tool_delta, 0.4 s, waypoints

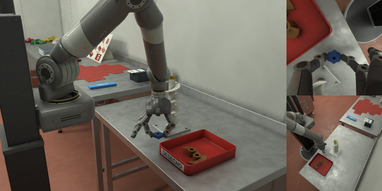R 59 552 1064, 0 100 0, -99 0 12, 36, tips 0 -31 175, 30 107 170, 0 28 178, -30 106 171. Camera 610, 0 33 94, 100 1 0

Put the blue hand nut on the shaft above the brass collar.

R476491417500500500485t500527489i500490505m500459481r500494503
